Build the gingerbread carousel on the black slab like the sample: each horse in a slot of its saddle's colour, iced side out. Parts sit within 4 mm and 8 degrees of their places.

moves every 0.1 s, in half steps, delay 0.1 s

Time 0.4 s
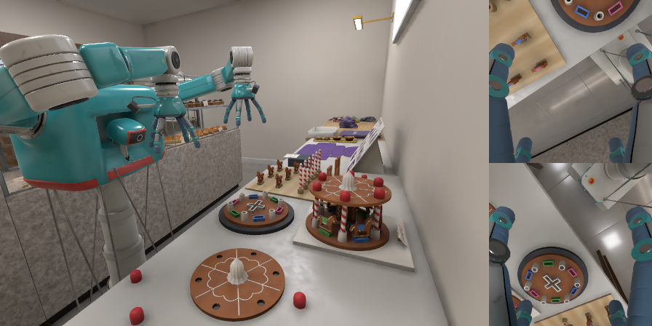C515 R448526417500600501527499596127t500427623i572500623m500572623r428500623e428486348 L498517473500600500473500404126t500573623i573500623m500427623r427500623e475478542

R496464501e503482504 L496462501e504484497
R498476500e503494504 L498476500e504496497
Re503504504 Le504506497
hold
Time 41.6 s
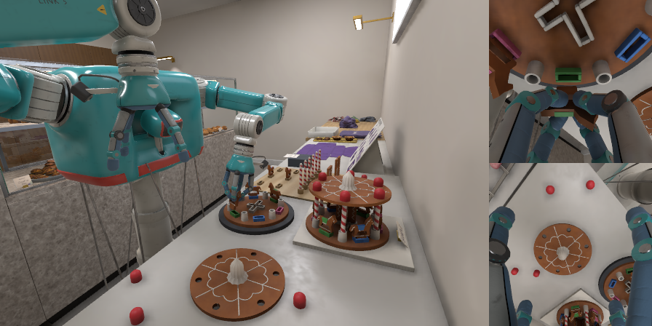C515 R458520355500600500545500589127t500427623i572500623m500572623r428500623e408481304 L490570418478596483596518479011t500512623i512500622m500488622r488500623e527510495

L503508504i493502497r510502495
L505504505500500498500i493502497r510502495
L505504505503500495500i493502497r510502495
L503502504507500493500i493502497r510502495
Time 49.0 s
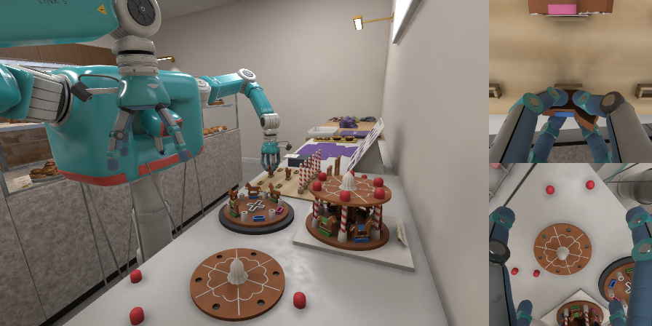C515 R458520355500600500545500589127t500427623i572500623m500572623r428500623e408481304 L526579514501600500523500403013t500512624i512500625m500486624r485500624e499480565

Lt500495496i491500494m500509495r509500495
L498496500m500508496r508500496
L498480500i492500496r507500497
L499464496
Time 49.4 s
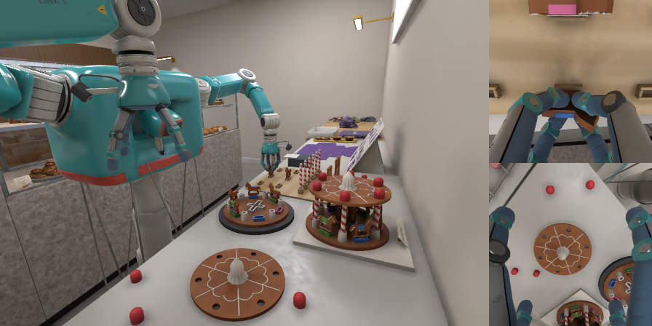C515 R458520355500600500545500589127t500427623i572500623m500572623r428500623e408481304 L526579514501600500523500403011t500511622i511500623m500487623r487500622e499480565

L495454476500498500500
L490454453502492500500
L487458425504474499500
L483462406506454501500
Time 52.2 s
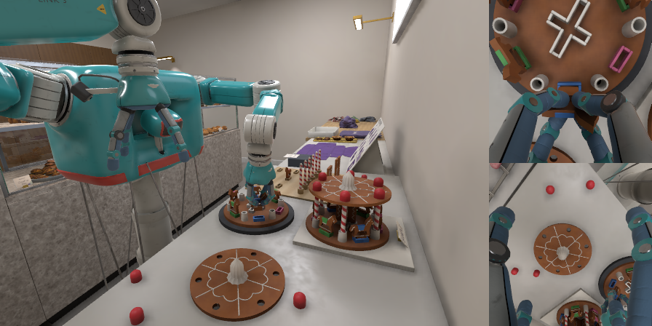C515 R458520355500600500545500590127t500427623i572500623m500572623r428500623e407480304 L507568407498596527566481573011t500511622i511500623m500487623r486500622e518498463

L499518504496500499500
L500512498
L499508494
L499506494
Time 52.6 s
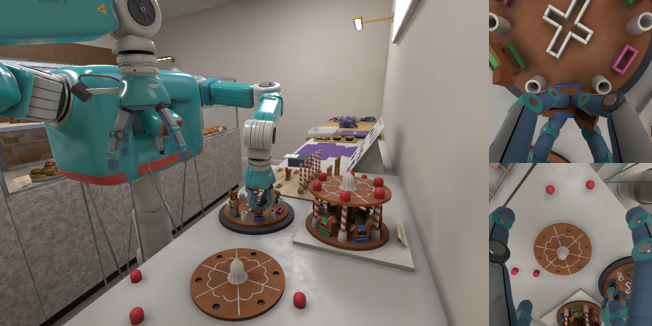C515 R458520355500600500545500589127t500427623i572500623m500572623r428500623e407480304 L507572407499597525566482573011t500511622i511500623m500487623r486500622e518500464

L499504496496500499500
L500502498492500500500
L499500504481500498500
L497498513471500498500
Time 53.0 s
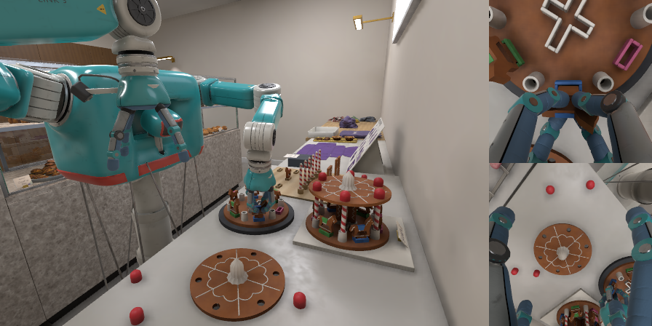C515 R458520355500600500545500589127t500427623i572500623m500572623r428500623e407480304 L507573406499598521566485574011t500511622i511500623m500487623r486500622e518501464

L498496519469500498500t500496499i493500497m499508496r508500496
L498498519471500498500
L496498511482500500500
L497498505492500500500
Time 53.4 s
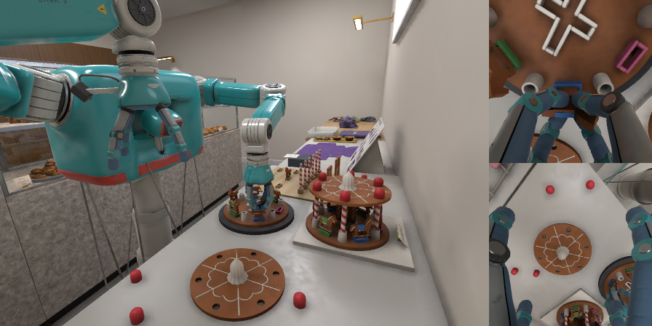C515 R458520355500600500545500589127t500427623i572500623m500572623r428500623e407480304 L507573409501600499566500575011t500511623i511500623m500487622r487500622e525501478

hold
hold
L498496502
hold
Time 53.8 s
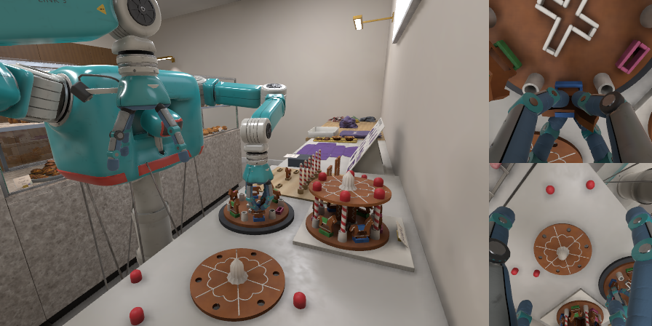C515 R458520355500600500545500589127t500427623i572500623m500572623r428500623e407480304 L507573409501600498566501575011t500511623i511500623m500487622r487500622e525501479

L498498500t500497498i494500497m499506497r505500497
L498504500t500499499i498500499m500502499r502500499
L498510500t500501500i501500500m500499500r499500500
Lt500502500i502500500m500498500r498500500
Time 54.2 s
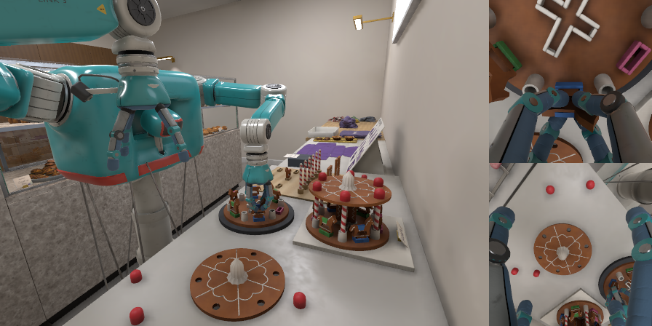C515 R458520355500600500545500589127t500427623i572500623m500572623r428500623e407480304 L507574409501600498566501575012t500512623i512500623m500486623r486500622e525501479

Lt500503500i503500500m500497500r497500500
L498498500t500505500i504500500m500496500r496500500
Lt500514500i515500499m500486500r487500500
Lt500514500i515500500r487500501
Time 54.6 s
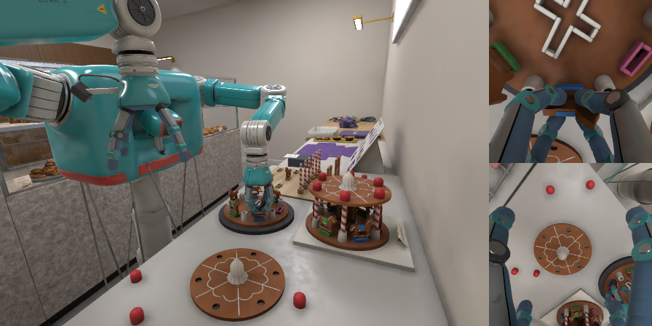C515 R458520355500600500545500589127t500427623i572500623m500572623r428500623e407480304 L507575409501600498566501575020t500516623i515500623m500483623r483500622e525502478

L498494502i512500500m500490501r490500501
L498480502m500496500
L500460502
L503442504
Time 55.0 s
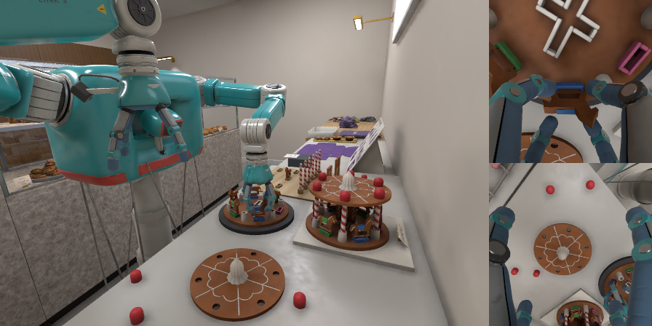C515 R458520355500600500545500589127t500427623i572500623m500572623r428500623e407480304 L507572410501600498566501575043t500529623i528500623m500472623r472500623e525501479

L505432513500502500500m500499500
L516446548500512500500
L531468583500524500500
L537484601500544500500
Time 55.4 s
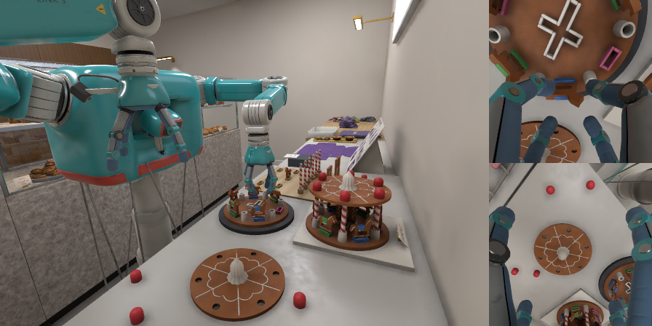C515 R458520354500600500545500589127t500427623i572500623m500572623r428500623e407480304 L510561416501600498570501571044t500529623i529500623m500471623r471500623e527494484

L536492597502562500500
L533496591502570500500
L533496589502572500500
L535496589502572500500
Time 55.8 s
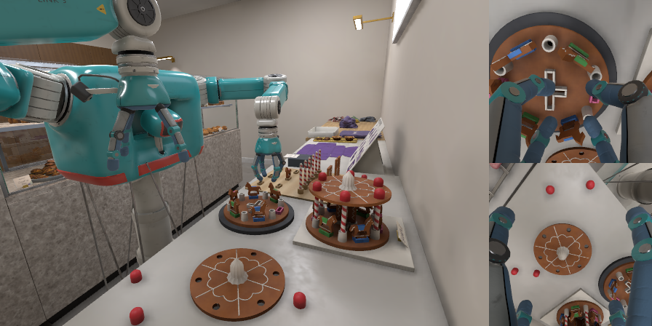C515 R458520354500600500545500589127t500427623i572500623m500572623r428500623e407480304 L518560437501600498594500534044t500529623i529500623m500471623r471500623e530490505

L534496587500572498500
L532496587500572498500
L532496587502574500500
L533496589502574500500
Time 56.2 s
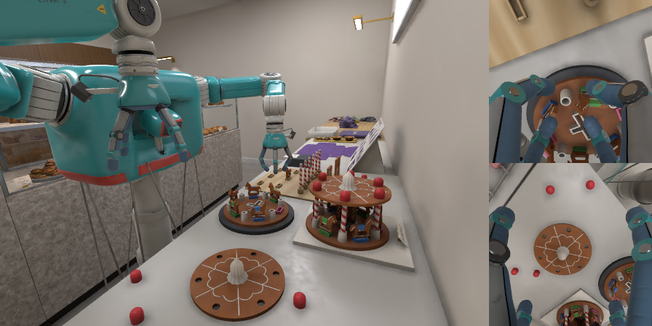C515 R458520355500600500545500589127t500427623i572500623m500572623r428500623e407480304 L525559455501600498598499482044t500529623i529500623m500471623r471500623e527487525

L535496589500572500500
L534494587500572500500
L532494587500574500500
L532496587500574500500
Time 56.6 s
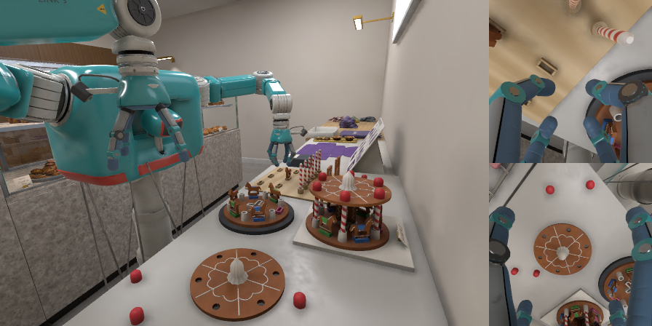C515 R458520355500600500545500589127t500427623i572500623m500572623r428500623e407480304 L533559474500600499575499434044t500529623i529500623m500471623r471500623e520484541

L535496589500572500500e458478556
L537496590500566500500e459476547
L535498591500558500500
L527506574502538500500
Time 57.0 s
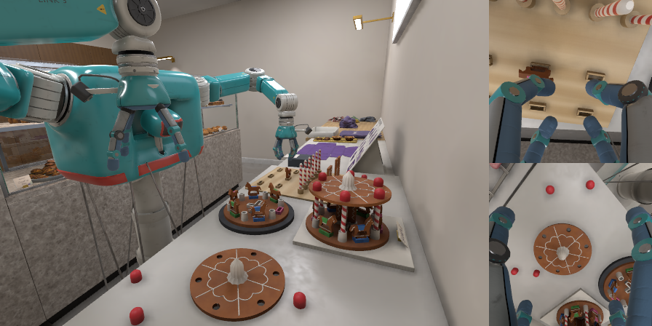C515 R458520355500600500545500590127t500427623i572500623m500572623r428500623e407480304 L541559494500600499535500406044t500529623i529500623m500471623r471500623e511479553

L519512551502518498500
L509510525
R498498500 L504502509500500500500
hold
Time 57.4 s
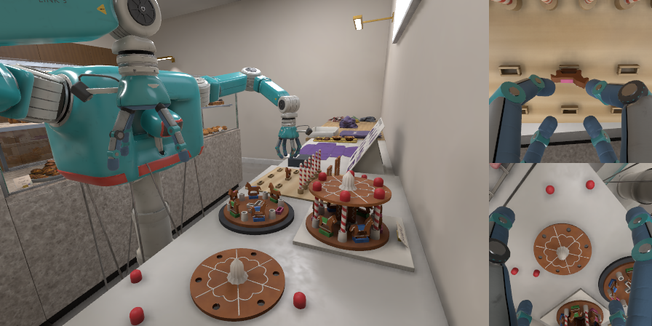C515 R458520355500600500545500589127t500427623i572500623m500572623r428500623e407480304 L544561503500600500522500403044t500529623i529500623m500471623r471500623e506478558

hold
L498514498t500496500i496500500m500504500r505500500
L498532498t500495500i495500500
L498550498500500498500m500504500
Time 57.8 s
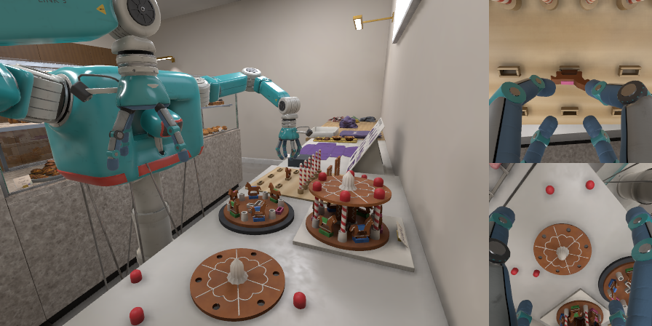C515 R458520355500600500545500589127t500427623i572500623m500572623r428500623e407480304 L544563503500600500523500403041t500527623i527500623m500473623r473500623e507479558

L498556498t500497499i495500498m500505499r505500498
L498548500t500499500i499500500m500502500r501500500
L498536500
L498528500
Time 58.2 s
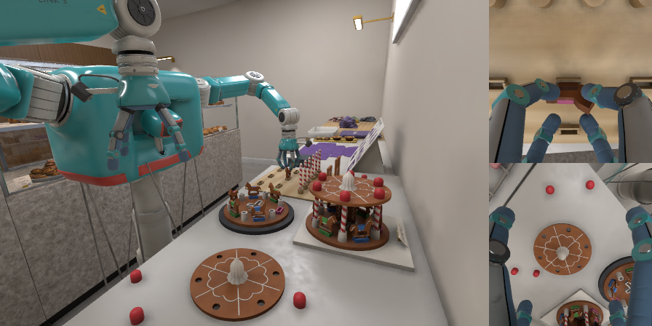C515 R458520355500600500545500589127t500427623i572500623m500572623r428500623e407480304 L544574503501600500523500403033t500523623i523500623m500477623r477500623e509484556

L498522500
L498512502
hold
hold
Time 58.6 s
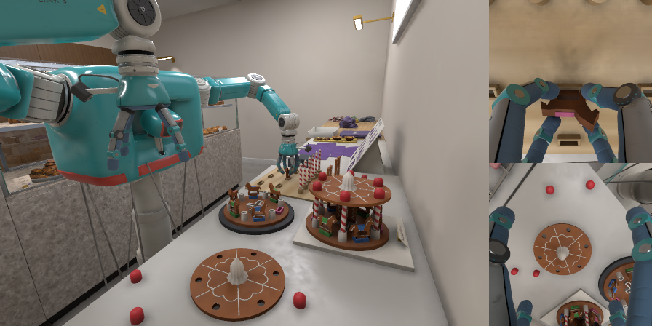C515 R458520355500600500545500589127t500427623i572500623m500572623r428500623e407480304 L544579503501600500523500403034t500524623i524500623m500476623r476500623e510486555

hold
Lt500495500i495500500m500504500r505500500
hold
Lt500495500i495500500m500504500r506500500
Lt500495500i495500500m500505500r506500500
Lt500495500i495500500r506500500
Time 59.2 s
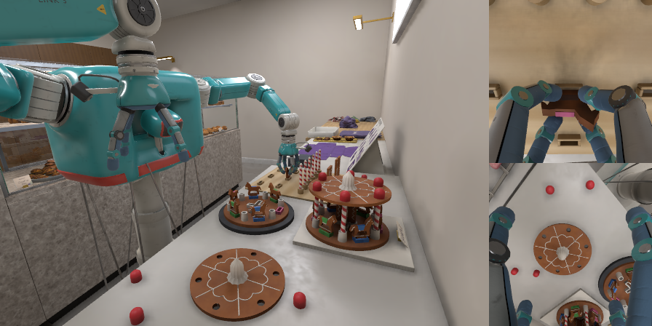C515 R458520355500600500545500589127t500427623i572500623m500572623r428500623e407480304 L544578503501600500523500403026t500519623i520500623m500480623r481500623e510486555

Lt500495500i495500500m500505500r506500500
Lt500495500i494500500m500505500r506500500
Lt500495500i494500500m500505500r506500500
Lt500501500i494500500m500505500r501500499
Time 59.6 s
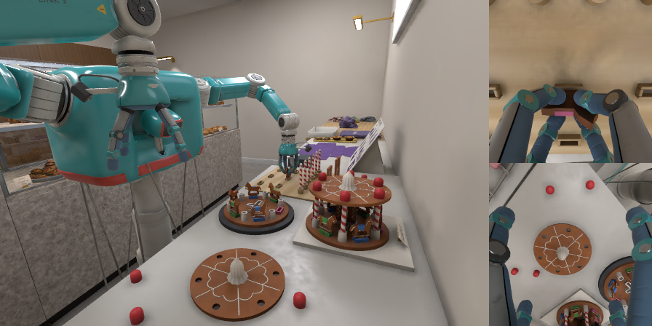C515 R458520355500600500545500589127t500427623i572500623m500572623r428500623e407480304 L544578503501600500523500403016t500514623i515500624m500484623r486500624e510486555

Lt500498499i498500499m500501499r504500498
Lt500495497i493500496m500506497r509500495
Lt500492496i491500494m500508495r512500494
L500490500t500493497i491500495r511500495
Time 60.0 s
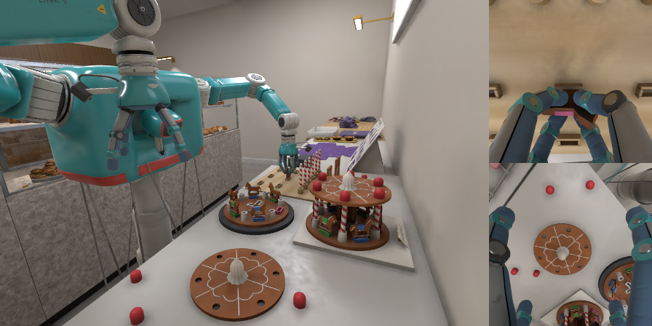C515 R458520355500600500545500589127t500427623i572500623m500572623r428500623e407480304 L544578503501600500523500403013t500513623i513500624m500486623r487500624e510486555

L500472500i492500496
L496456491498502498500m500507497
L491446477498508498500
L487446458500524498500
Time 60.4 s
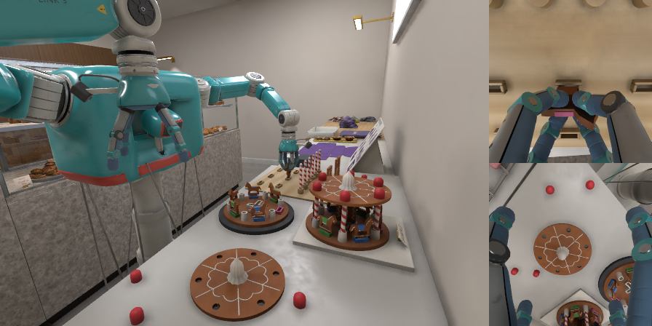C515 R458520355500600500545500589127t500427623i572500623m500572623r428500623e407480304 L544574502501600499522499402011t500512623i512500623m500487622r488500624e509484556

L484452444499546496500
L483460436499560494500e519492476
L481470439501566494500e523492471
L482476442501568494500
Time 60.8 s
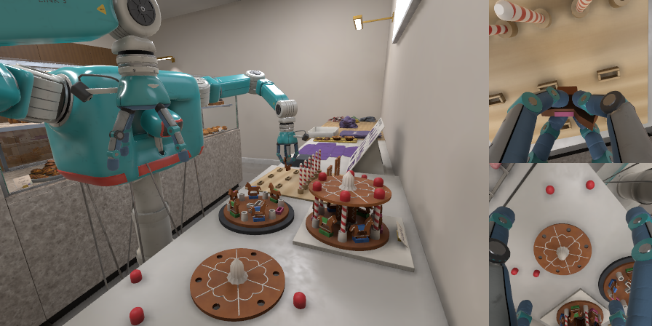C515 R458520355500600500545500589127t500427623i572500623m500572623r428500623e407480304 L541564491504600498493498400011t500512623i512500623m500487623r488500624e511482553

L482480444501568494500
L484482444500568492500
L482484442500568492500
L482486442502568491500
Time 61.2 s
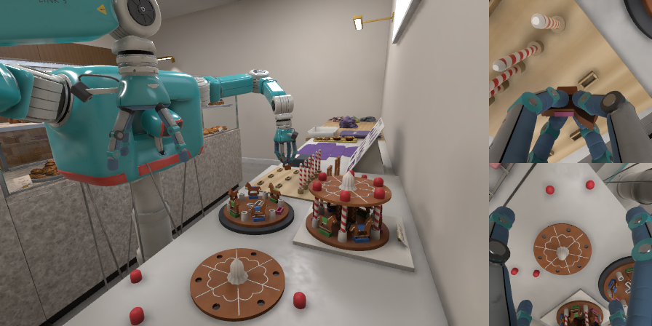C515 R458520355500600500545500589127t500427623i572500623m500572623r428500623e407480304 L538560479508600496445501416011t500512623i512500623m500487623r488500624e516482547

L484486442504568491500
L482486440504568491500e525496452
L482488440504566491500
L482488442504566491500
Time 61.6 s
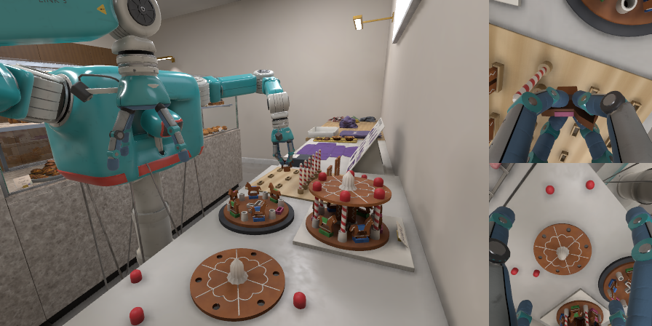C515 R458520355500600500545500589127t500427623i572500623m500572623r428500623e407480304 L534557466512599494412508454011t500512623i512500623m500487623r488500624e521482538

L482490442506566491500
L484490442506568489500
L484490440508568488500
L482492442508566488500
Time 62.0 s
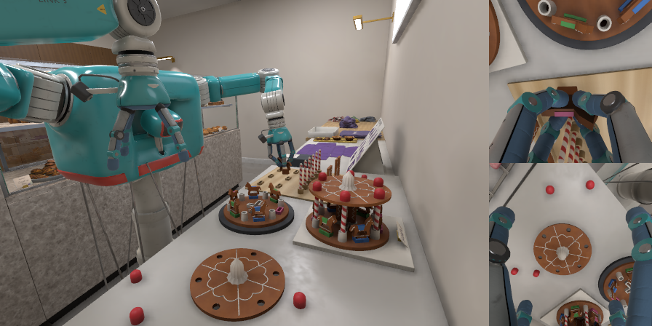C515 R458520355500600500545500589127t500427623i572500623m500572623r428500623e407480304 L531555453516598492401516502011t500512623i512500623m500487623r488500624e526483527

L482494442510566488500
L482496442510566488500
L484496440510566488500e508490437
L482500440510566488500e505494436
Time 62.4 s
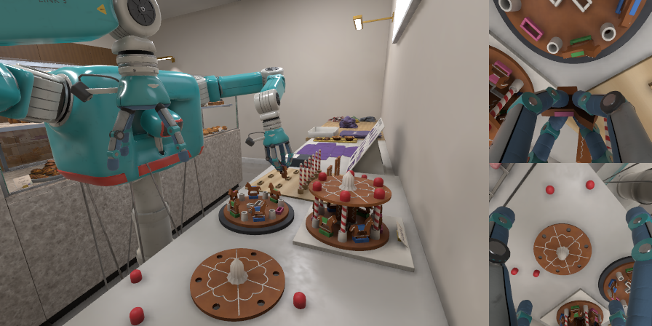C515 R458520355500600500545500589127t500427623i572500623m500572623r428500623e407480304 L528554440521597490416523549011t500512623i512500623m500487623r488500624e529483515

L482504440512566487500e503498434
L482518442512564487500i493501497m499507497r510501495
L482538442512558487500
L486550454508544490500
